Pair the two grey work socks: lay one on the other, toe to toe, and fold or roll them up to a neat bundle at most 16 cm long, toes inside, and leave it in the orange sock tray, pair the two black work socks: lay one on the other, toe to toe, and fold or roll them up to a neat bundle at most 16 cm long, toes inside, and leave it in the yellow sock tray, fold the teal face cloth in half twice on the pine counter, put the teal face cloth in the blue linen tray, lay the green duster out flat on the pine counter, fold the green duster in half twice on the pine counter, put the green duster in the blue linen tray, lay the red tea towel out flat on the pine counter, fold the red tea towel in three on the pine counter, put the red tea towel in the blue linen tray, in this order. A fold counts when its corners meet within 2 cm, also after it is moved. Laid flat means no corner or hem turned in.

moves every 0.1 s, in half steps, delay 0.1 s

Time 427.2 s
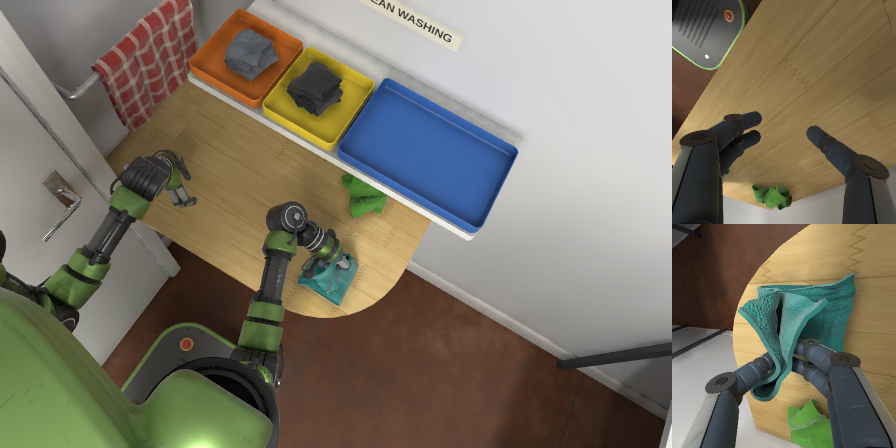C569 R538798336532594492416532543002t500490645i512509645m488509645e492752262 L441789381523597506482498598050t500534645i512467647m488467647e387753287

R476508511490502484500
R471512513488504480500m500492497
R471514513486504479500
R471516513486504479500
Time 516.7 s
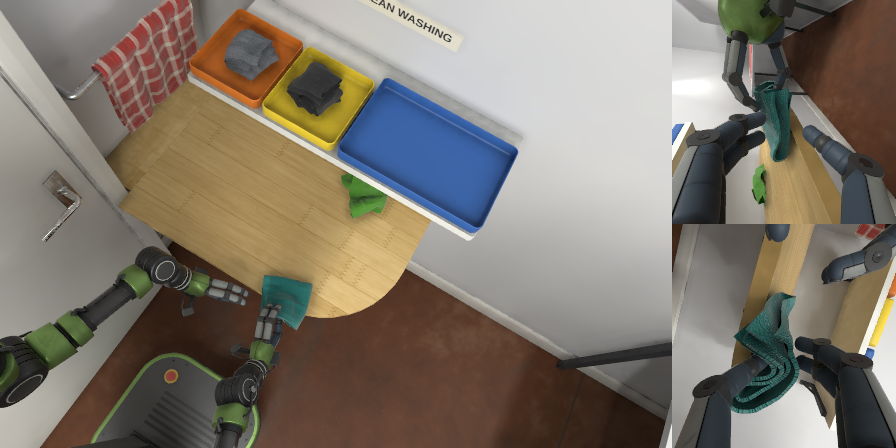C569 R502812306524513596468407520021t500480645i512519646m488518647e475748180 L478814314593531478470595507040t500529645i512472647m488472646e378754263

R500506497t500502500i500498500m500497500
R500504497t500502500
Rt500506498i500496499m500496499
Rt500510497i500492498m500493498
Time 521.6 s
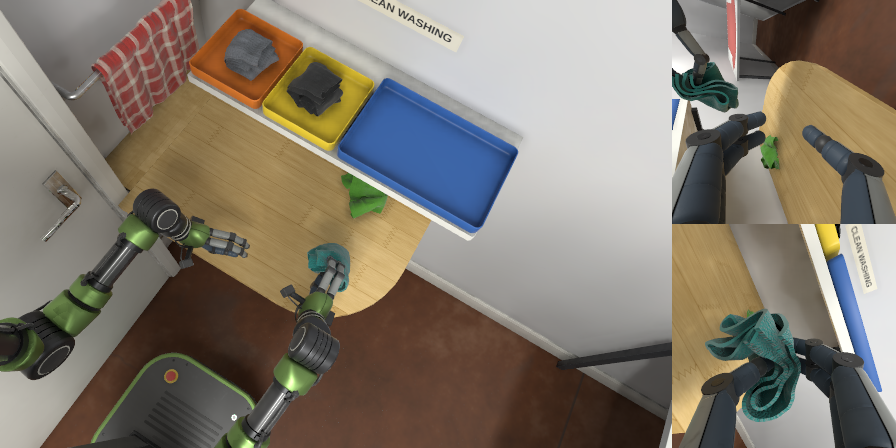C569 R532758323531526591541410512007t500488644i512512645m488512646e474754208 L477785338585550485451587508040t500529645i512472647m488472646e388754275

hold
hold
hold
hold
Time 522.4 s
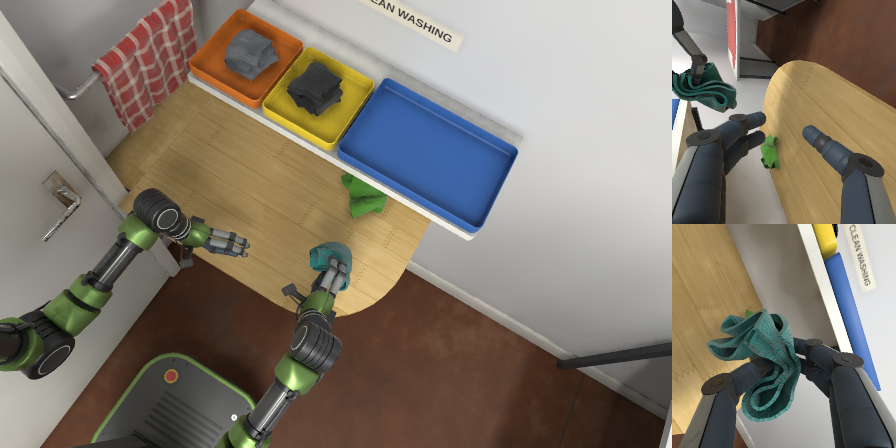C569 R532757324531526591541410512007t500488644i512512645m488512646e474754208 L477785338585550486451587508040t500529645i512472647m488472646e388754275

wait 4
R498496499 L500496500
R498486499e500488500 L500486500e502486501
R498470499e500472500 L498470499e500472500
R498452499e502456501 L498452499e500456500
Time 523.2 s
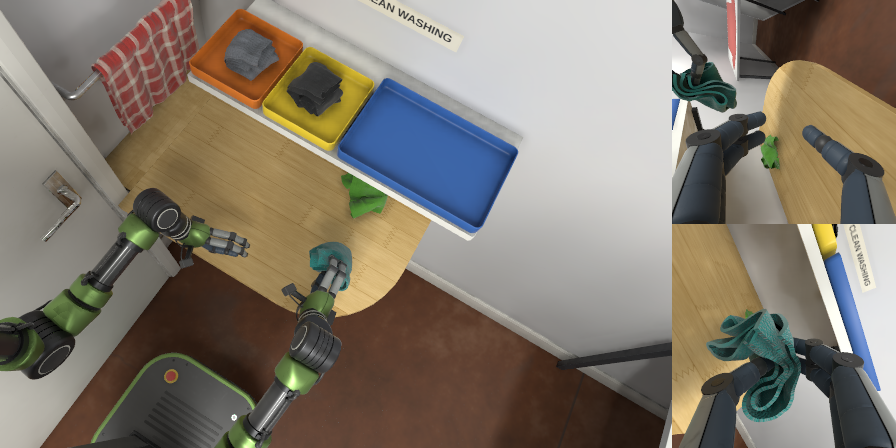C569 R532756324531526591541410512007t500488644i512512645m488512646e474752208 L477784338585550486451587508040t500529645i512472647m488472646e388752275

R498438496e502448504 L498438499e500448500
R498432496e502444504 L500434497e502444501
R500432497e502444504 L500434497e502442501
R498436499e502442504 L500438497e502442501
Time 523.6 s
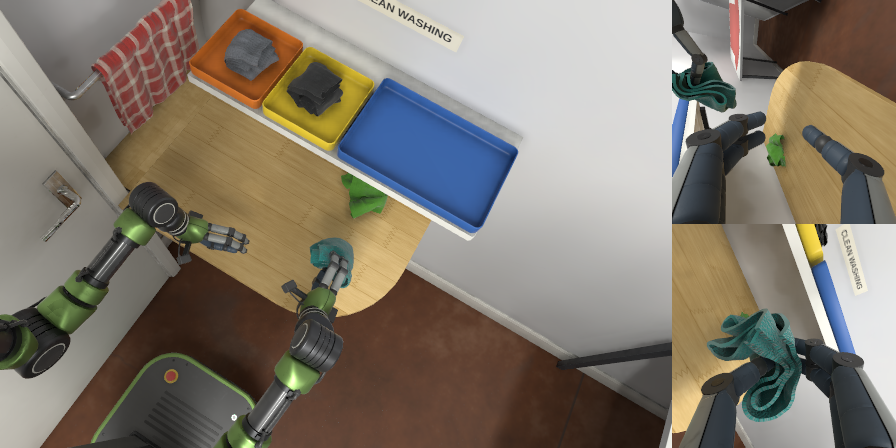C569 R532747323531526591541410511007t500488644i512512645m488512646e475744208 L477775338586550486451587508040t500529645i512472647m488472646e388744276

R498440499e502442501 L498440499e500442500
R498442499e500442500 L498442499e500442500
R498444499e500442500 L498442499e500442500
R498442499e500442500 L498442499e500442500
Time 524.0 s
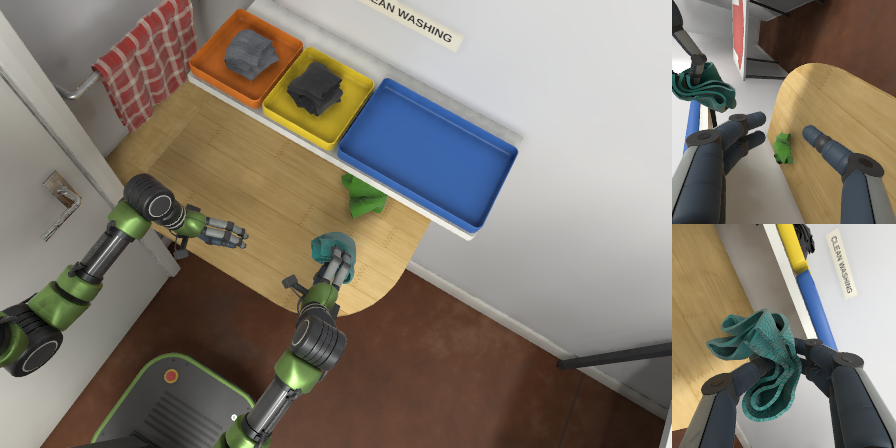C569 R532738324531526591541410512007t500488644i512512645m488512646e475735208 L477765338585550486451587508040t500529645i512472647m488472646e388735276

R498440499e502442501 L498440499e500442500
R498442499e500442500 L498442499e500442500
R498444499e500442500 L498444499e500442500
R500452497e498442499 L498452499e498442499
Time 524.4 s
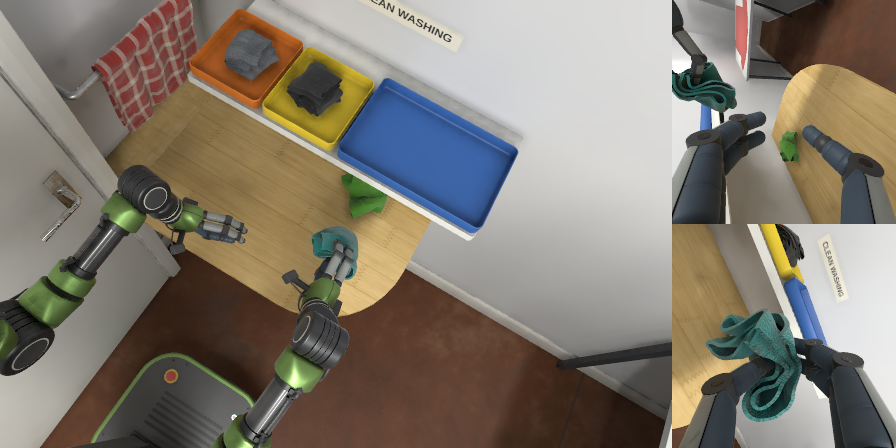C569 R532730324531526591541410512007t500488644i512512645m488512646e475728208 L477757338585550486451587508040t500529645i512472647m488472646e388728276

R498464496e497452497 L498466499e498454499
hold
hold
R498496499
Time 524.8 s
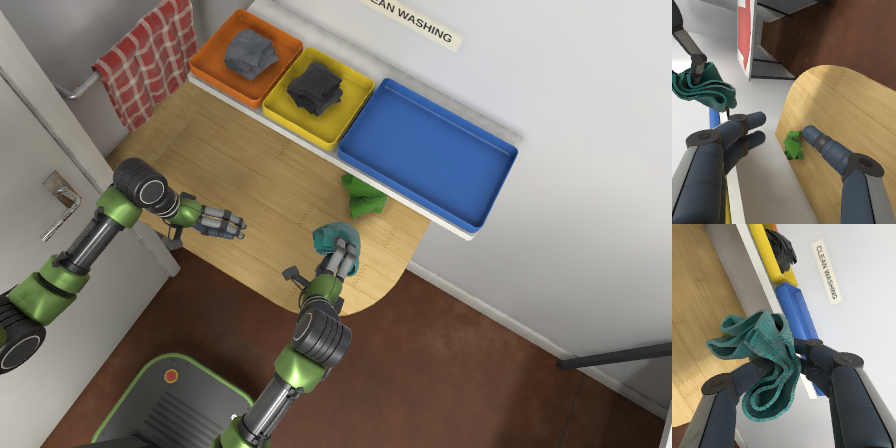C569 R532724324531526591541410512007t500488644i512512645m488512646e474720208 L477752338585550486451587508040t500529645i512472647m488472646e388720275

hold
L500496497
hold
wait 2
L498498499 B505500500
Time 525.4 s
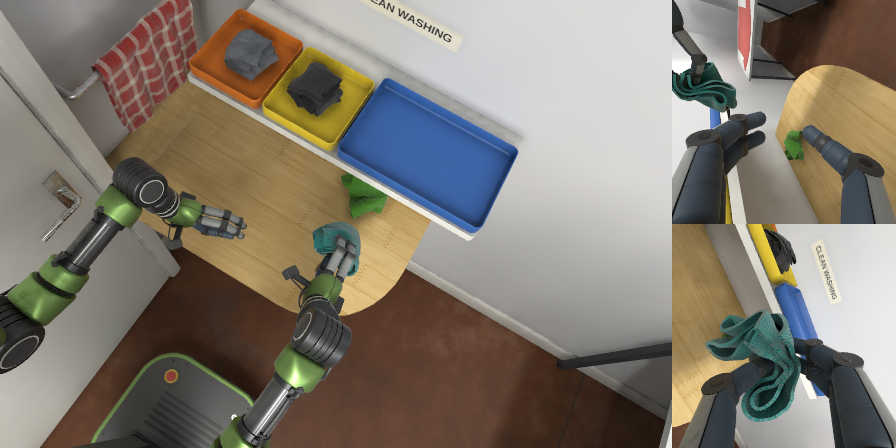C569 R532724324531526591541410512007t500488644i512512645m488512646e474720208 L477751338585550486451587508040t500529645i512472647m488472646e388720275

B516499500
B530499500
B541498501
B548498501
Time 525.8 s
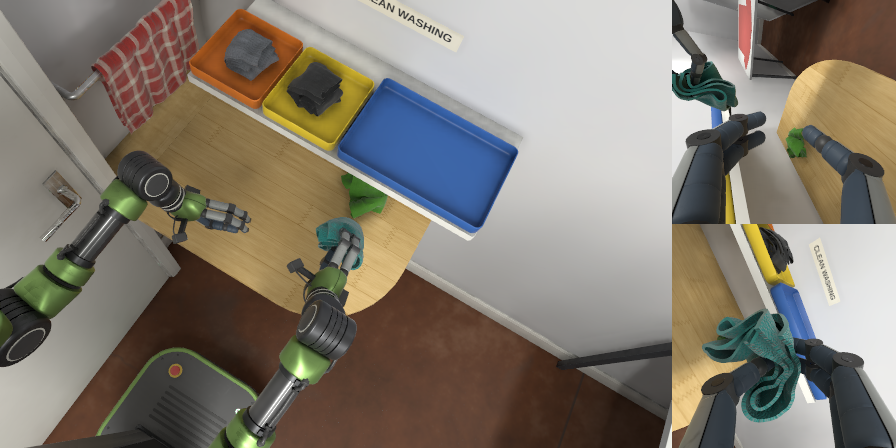C569 R537723331531525591541409511007t500488644i512512645m488512646e480720217 L482750346586550486451587509040t500529645i512472647m488472646e393720284

B550498500
B546498500
B537498500
B524499501
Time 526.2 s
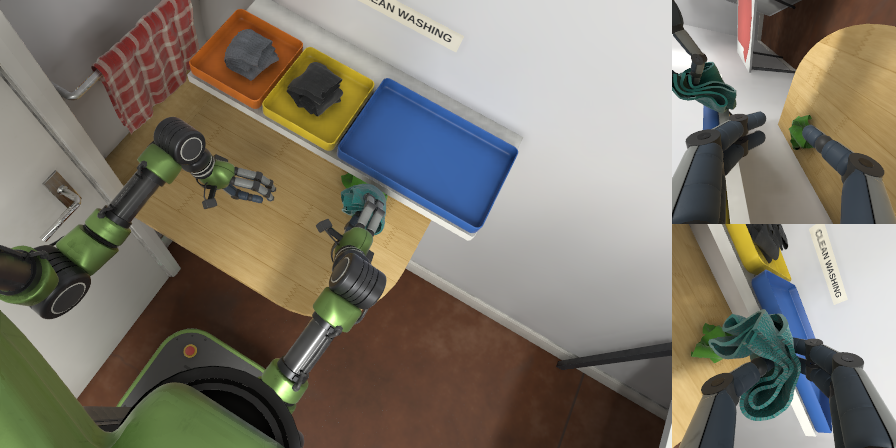C569 R548725349531527591542410512007t500488644i512512645m488512646e488720230 L493752364585550485451587508040t500529645i512472647m488472646e402720298

B510500500
hold
hold
hold
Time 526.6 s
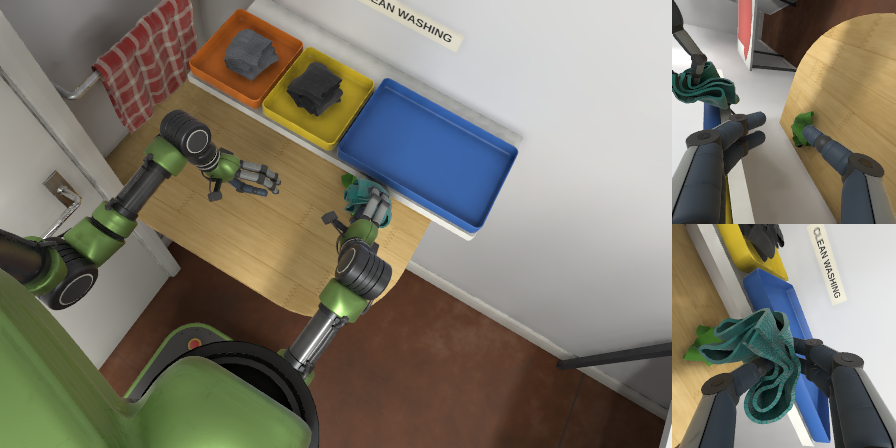C569 R549723351531526591541410511007t500488644i512512645m488512646e491720235 L494751365586550486451587508040t500529645i512472647m488472646e404720302

hold
hold
hold
hold
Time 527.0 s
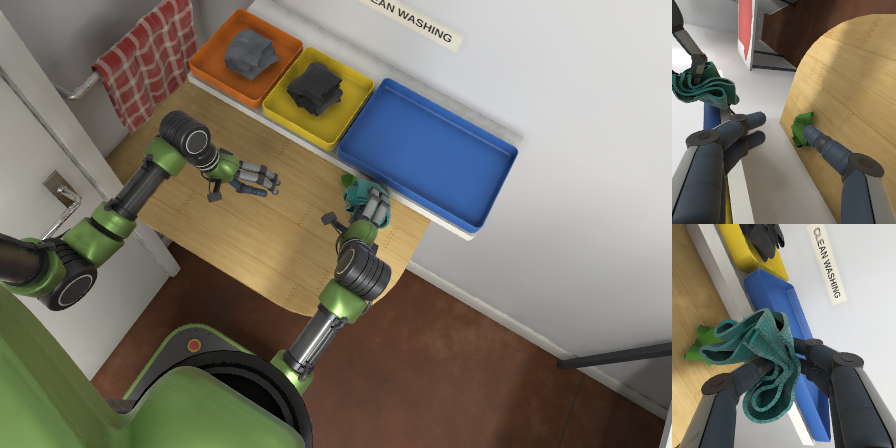C569 R550724352531526591541410512007t500488644i512512645m488512646e492720235 L494751366585550486451587508040t500529645i512472647m488472646e405720303

hold
hold
hold
hold
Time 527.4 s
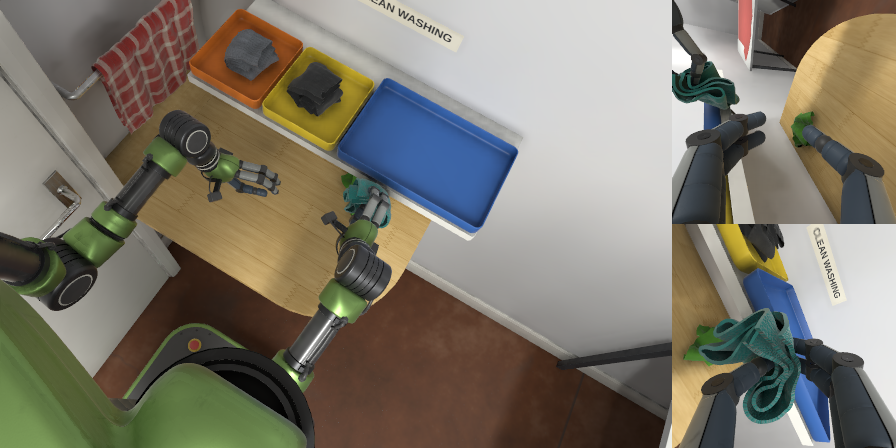C569 R549724351531526591541410511007t500488644i512512645m488512646e491720235 L494751365586550486451587508040t500529645i512472647m488472646e405720303

hold
L500500500
hold
hold
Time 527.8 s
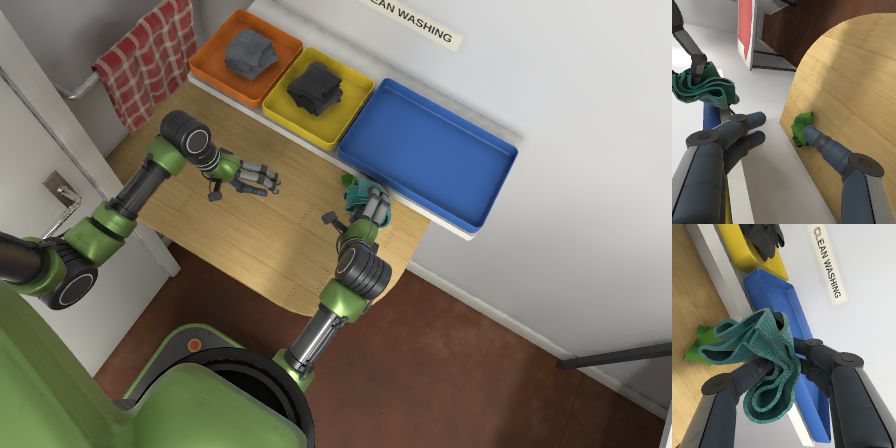C569 R549724351531526591541410512007t500488644i512512645m488512646e491720235 L494751366585550486451587508040t500529645i512472647m488472646e405720303

R495488491
R493478489501502498500
R493464484503504500500
R491450482503506500500
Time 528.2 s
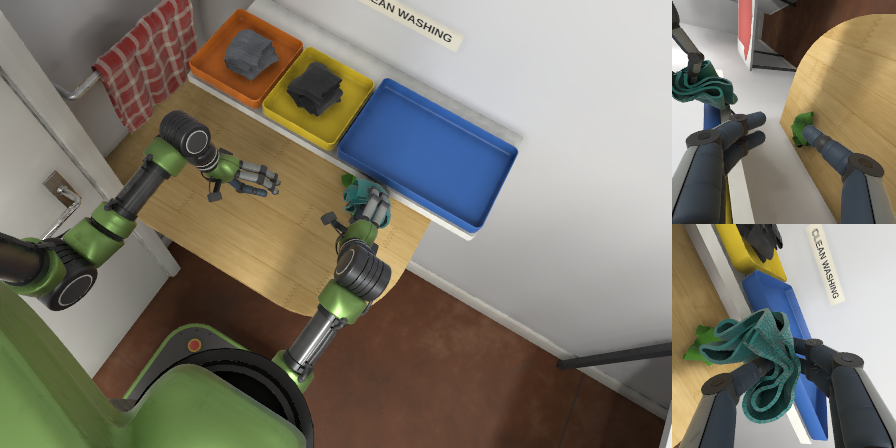C569 R549721350532525591541409511007t500488644i512512645m488512646e491720235 L494751365586550486451587508040t500529645i512472647m488472646e405720303

R494438479503506500500
R495430481504508498500
R501430483504508498500
R506430489504510498500
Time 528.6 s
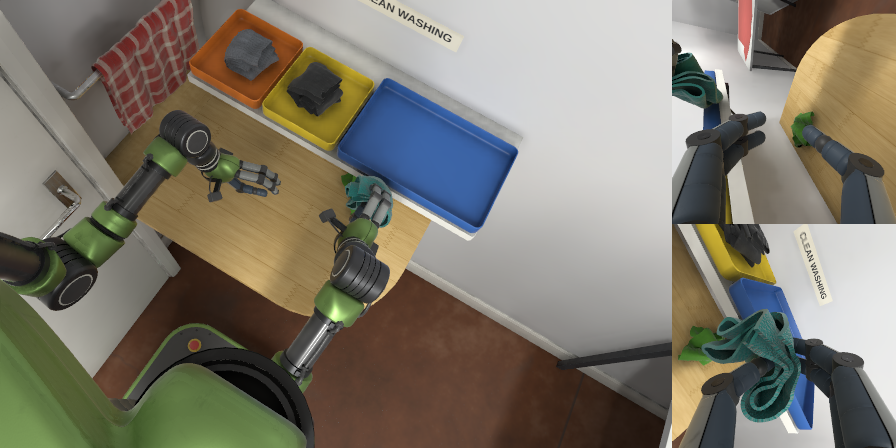C569 R548713348535524591541409508007t500488644i512512645m488512646e491720234 L494751366586550486451587508040t500529645i512472647m488472646e405720303

R518432497501510498500
R529432506500510497500
R541434516500510497500
R551436523500510497500
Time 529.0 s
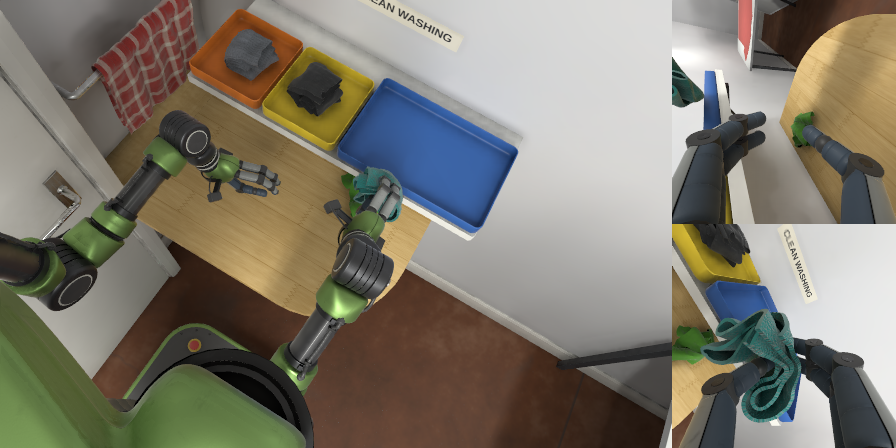C569 R551702347540523589540409506007t500488644i512512645m488512646e494720238 L494751366586550486451587508040t500529645i512472647m488472646e405720303

R560442528500512497500
R564448532500512497500
R566460533500512497500
R565470535498510499500
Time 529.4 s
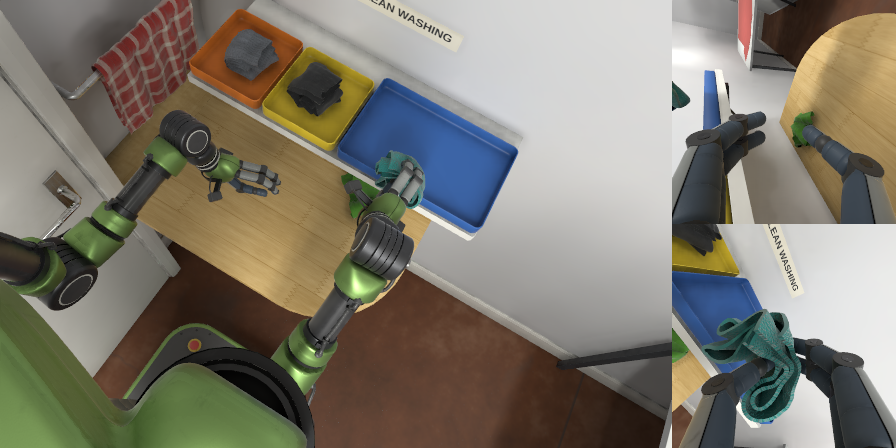C569 R562693353546523586539408503007t500488644i512512645m488512646e504719252 L494751366585550486451587508040t500529645i512472647m488472646e405720303

R563482533497510497500
R562490535496510499500
R562496535496508499500
R563498536497508500500
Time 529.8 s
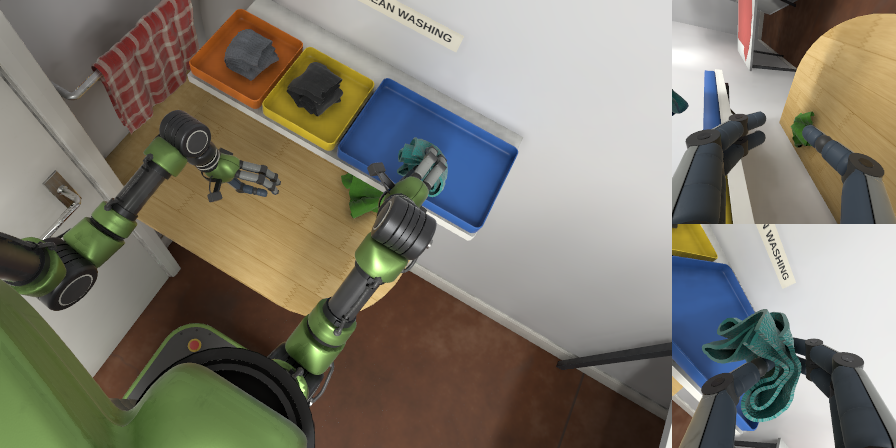C569 R572691359550524583539408503007t500488644i512512645m488512646e511717261 L494751366585550486451587508040t500529645i512472647m488472646e405720303

R565498537497508500500
R567498539496508499500
R565496540496508499500
R566496543496508499500
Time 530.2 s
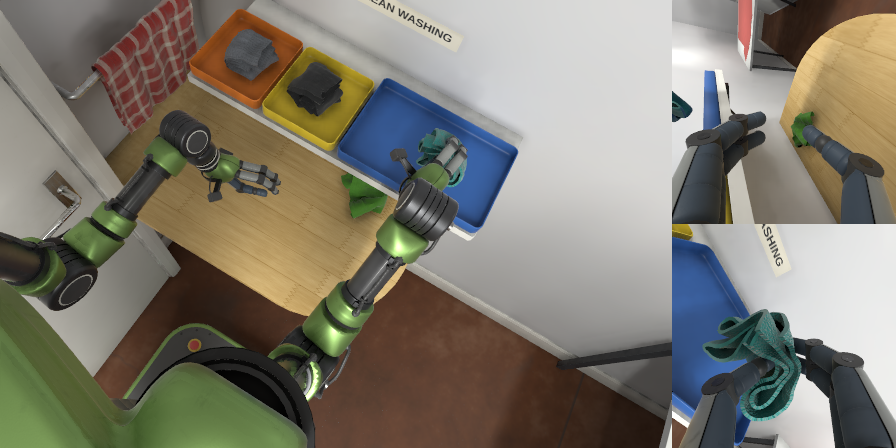C569 R583691365554526580539408504007t500488644i512512645m488512646e517714268 L494751366585550486451587508040t500529645i512472647m488472646e405720302

R564496545497508500500
R566498546496508502500
R564498545494508501500
R563498546496508499500
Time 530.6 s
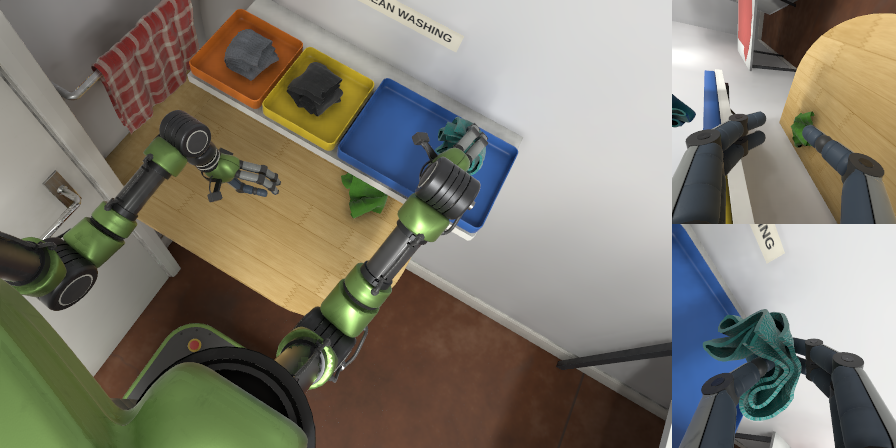C569 R592691371556528578539408504007t500488644i512512645m488512646e522711273 L494751366585550486451587508040t500529645i512472647m488472646e405720302

R560498546496510499500
R560498546497510500500
R559498551497510500500
R560502554496508502500
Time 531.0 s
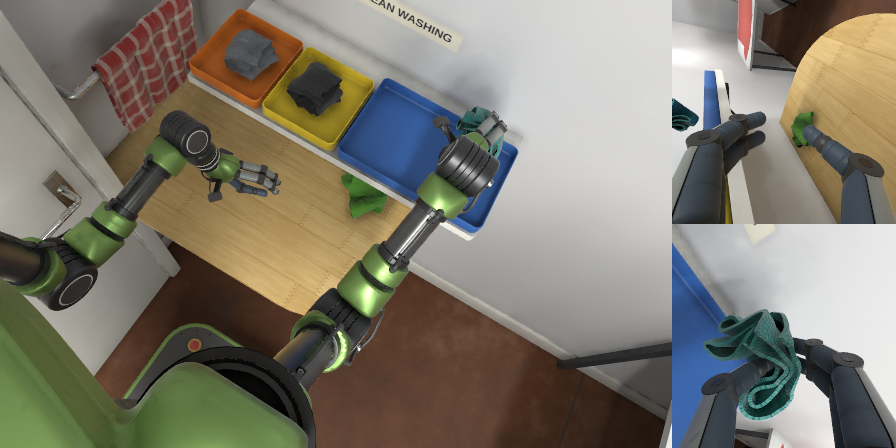C569 R602691379560529574539408504007t500488644i512512645m488512646e528705281 L494751366585550486451587508040t500529645i512472647m488472646e405720302

R561510558496508502500
R562516560496508502500
R557524557497508500500
R549530550497508500500
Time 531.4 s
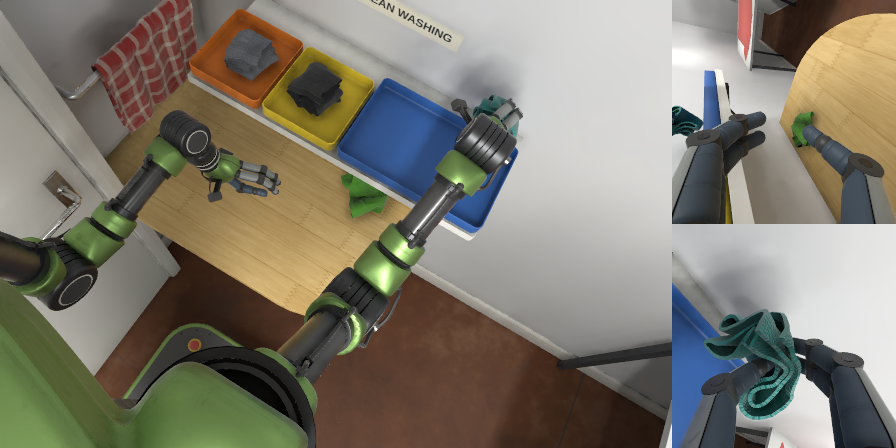C569 R614694389563532571540409505007t500488644i512512645m488512646e536696290 L494751366585550486451587508040t500529645i512472647m488472646e404720302

R533540535496508502500
R519546518495506503500
R503556503495500506500
R493562489495496509500
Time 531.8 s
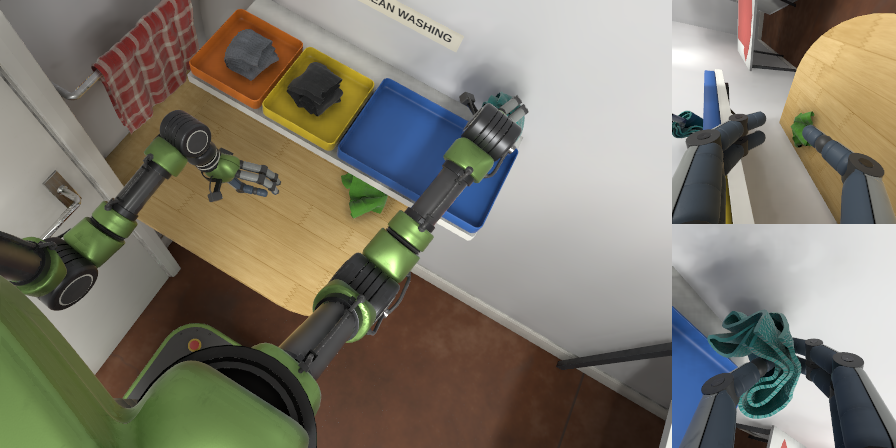C569 R618700394565534568541409505007t500488644i512512645m488512646e537693293 L494751366585550486451587508040t500529645i512472647m488472646e404720302

R485564477496490512500
R477560468496486515500
R470550460497482516500
R466540457497482516500
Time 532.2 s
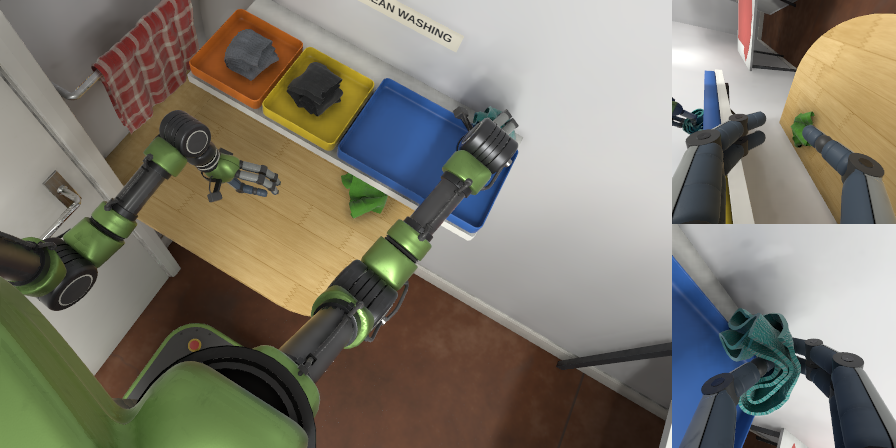C569 R616710391560539570547412510007t500488644i512512645m488512646e537695290 L494751366585550486451587508040t500529645i512472647m488472646e404720302

R468526461497486513500
R471518466497490510500
R479508478
R487504487500496503500
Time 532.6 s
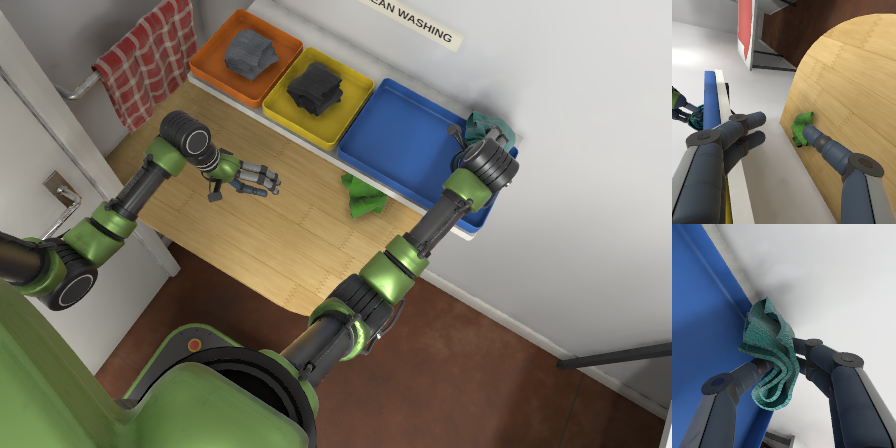C569 R611715385551544574552416515007t500488644i512511645m488512646e536699286 L494751365585550486451587508040t500529645i512472647m488472646e404720302

R494500495
hold
hold
hold
hold
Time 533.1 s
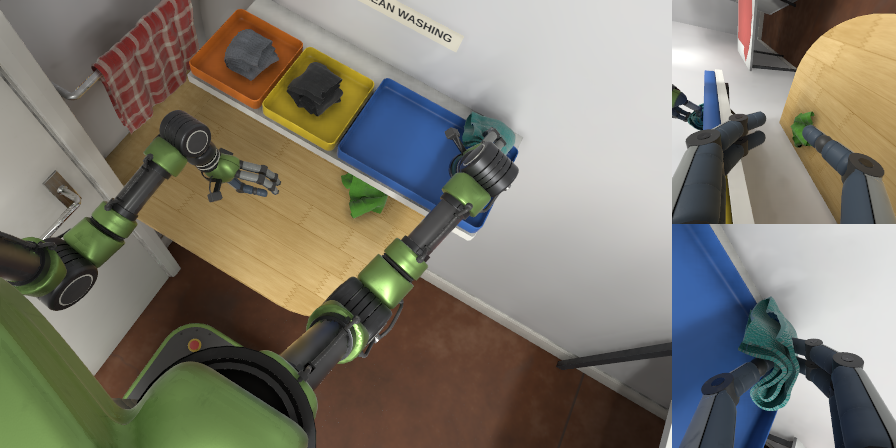C569 R611715385550544574552416515007t500488644i512511645m488512646e535700284 L494751366585550486451587508040t500529645i512472647m488472646e404720302

hold
R496496499
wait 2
R498500493499500502500
R499502489500498503500
R501506483499496504500
R502508478499494507500
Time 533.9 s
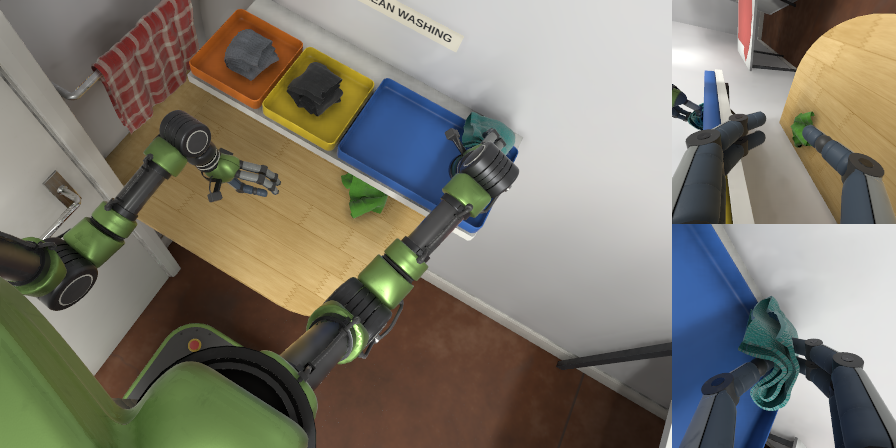C569 R610716384549545575553417516007t500488644i512511645m488511646e536700284 L494751366585550486451587508040t500529645i512472647m488472646e404720302

R500510474498492509500
R497512472497492510500
R493516474498490512500
R492516475498490512500
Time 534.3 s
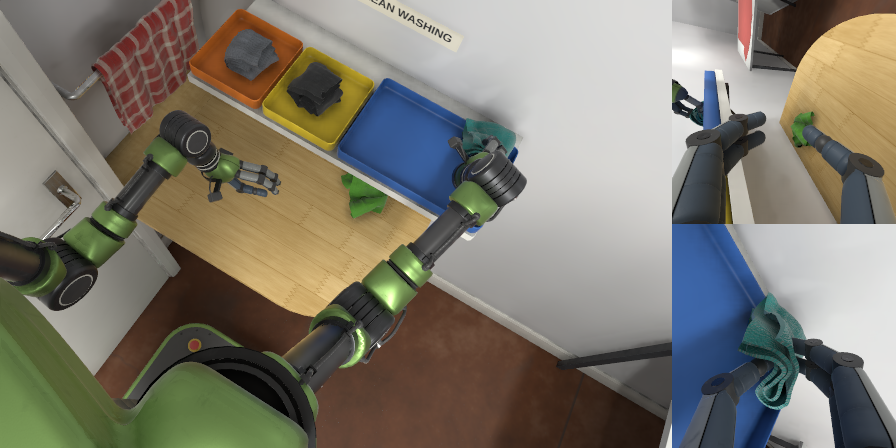C569 R611718380544548576556419519007t500488644i512511645m488511646e537700282 L494751366585550486451587508040t500529645i512472647m488472646e404720302

R488518477498490512500
R484518479497490510500
R478520482496490512500
R477518484496488512500
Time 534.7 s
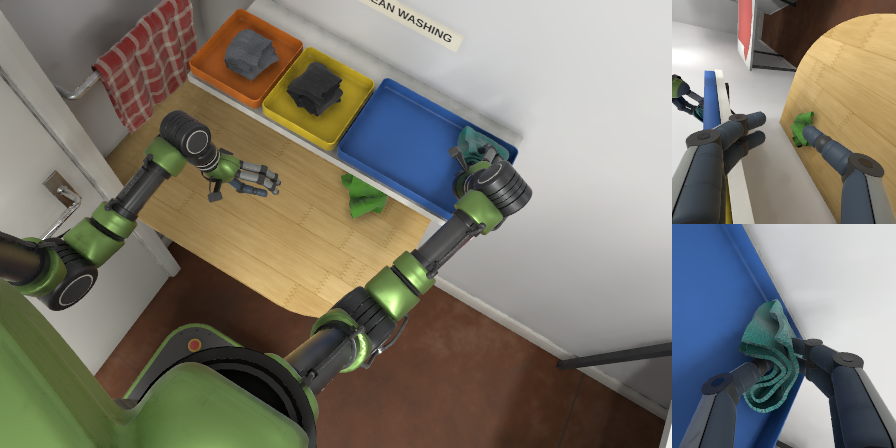C569 R608721377536552578560423523007t500487644i512511645m488511646e537701280 L494751366585550486451587508040t500529645i512472647m488472646e404720302

R476518485496488512500
R474516487495490509500
R473516489495490509500
R473516489495490506500
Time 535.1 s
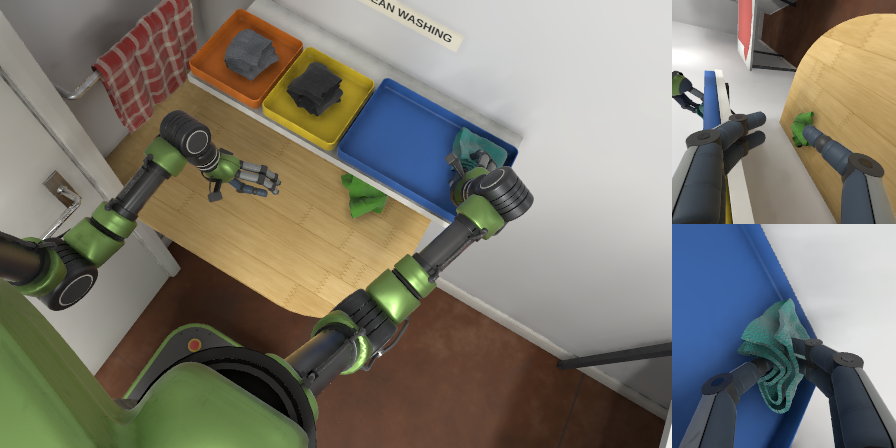C569 R605725375529556578562427529007t500487644i512511645m488511645e538701279 L494751366585550486451587508040t500529645i512472647m488472646e404720302

R472516490493490505500
R472514490493490505500
R472512493493492505500
R474510494493492505500
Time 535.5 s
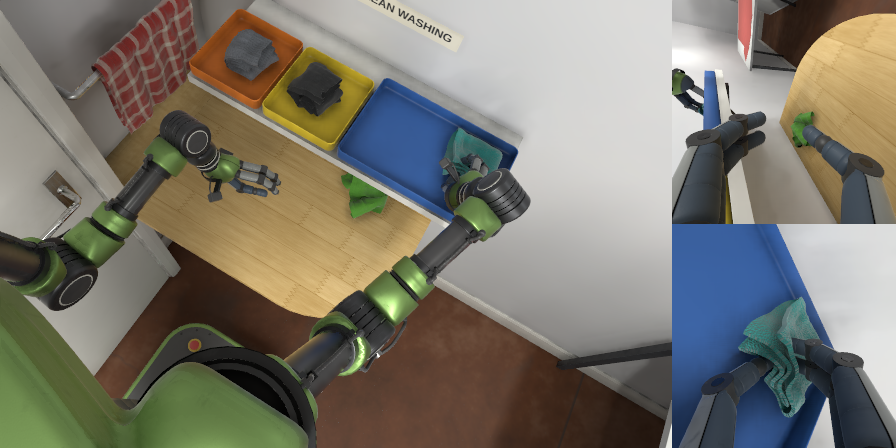C569 R601727374523559578563430534007t500487644i512511645m488511645e537702279 L494751366585550486451587508040t500529645i512472647m488472646e404720302

R477508497495494503500
R483506496
R487502497
R493500497499498502500
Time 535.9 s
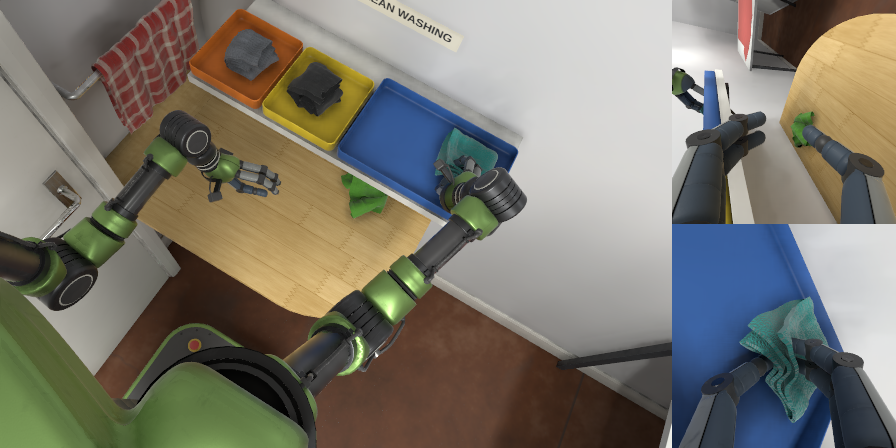C569 R598729373520561577563432537007t500487644i512511645m488511645e536702279 L494751366585550486451587508040t500529645i512472647m488472646e404720302

hold
hold
hold
R498498499
R499498502t500505498i500498499m500497499
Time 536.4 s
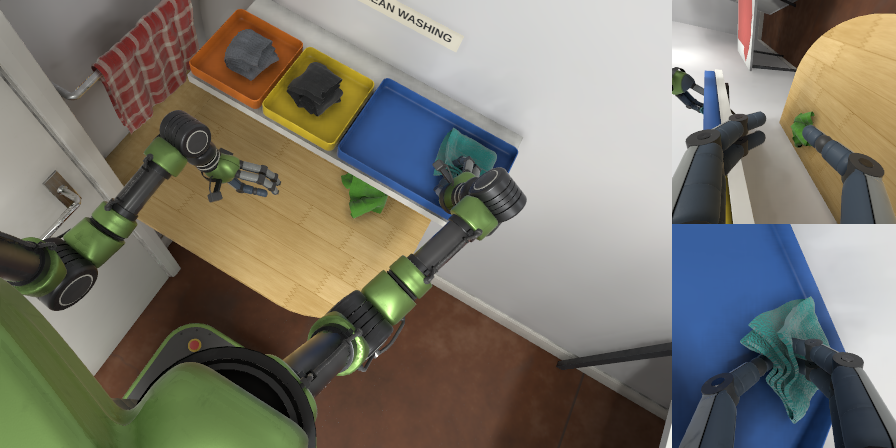C569 R598729373519561577563432538007t500487644i512511645m488511645e536702279 L494751366585550486451587508040t500529645i512472647m488472646e404720302

Rt500498500i500503501m500503501
R502498501t500494501i500506502m500507501
R502500501t500494501i500506502m500507501
Ri500505501m500506501
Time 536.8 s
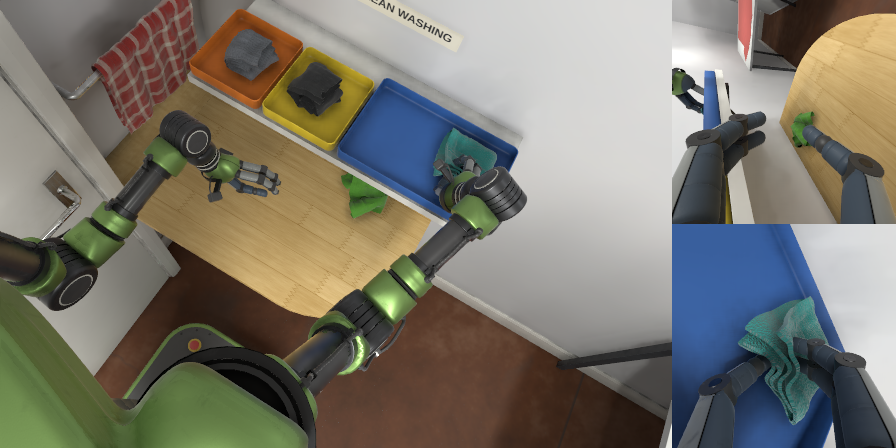C569 R598729373519561577563432538015t500483645i512515646m488515646e537702279 L494751366585550486451587508040t500529645i512472647m488472646e404720302

R500500500497492495500i500502500m500502500
R498498499494484492500t500498500i500503500m500503500
R497496497490478490500t500498500m500502500
R498494496489474491500
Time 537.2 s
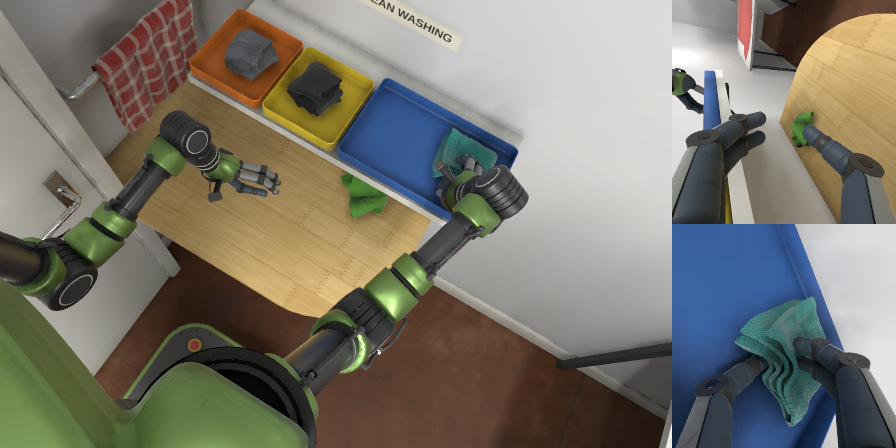C569 R598729374516563576558432544023t500479646i512519647m488520647e538701281 L494751366585550486451587508040t500529645i512472647m488472646e404720302

R498494496488474490500
R497496495488474490500t500498500i500503500m500502500
R497494495489474488500t500498500
R495494493490474487500m500502500
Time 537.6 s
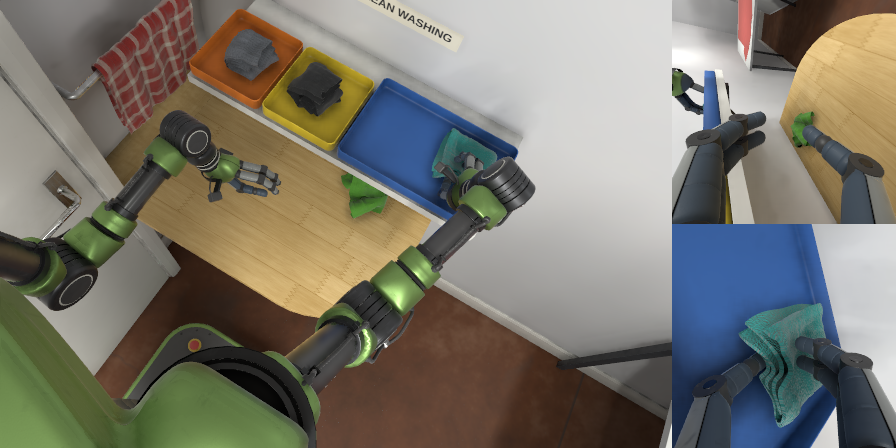C569 R598729373509567574548432556027t500477646i512522647m488521647e540698283 L494751366585550486451587508040t500529645i512472647m488472646e404720302

R495494491491474485500
R493494489491472485500t500497500i500502500m500503500
R493494487491474485500
R493494487491474485500t500498500
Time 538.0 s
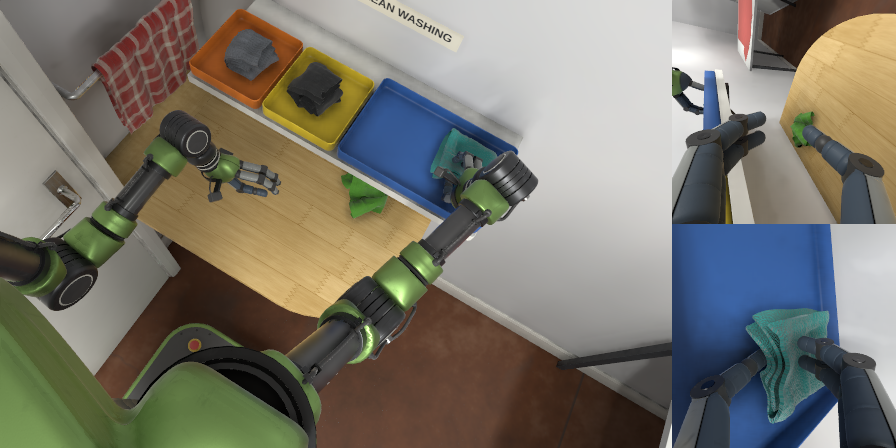C569 R597728372504570572534432565032t500475646i512524647m488524647e540697284 L494751366585550486451587508040t500529645i512472647m488472646e404720302

R493494487494474485500
R493494487494474485500
hold
hold
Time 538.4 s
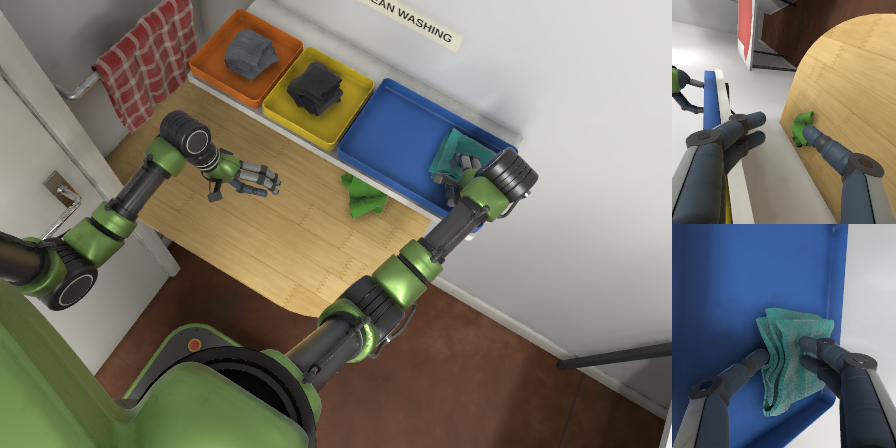C569 R597728370500572570520432570033t500474646i512524647m488525647e540697284 L494751366585550486451587508040t500529645i512472647m488472646e404720302

hold
R497498497498498499500
hold
hold
R498496493501492496500
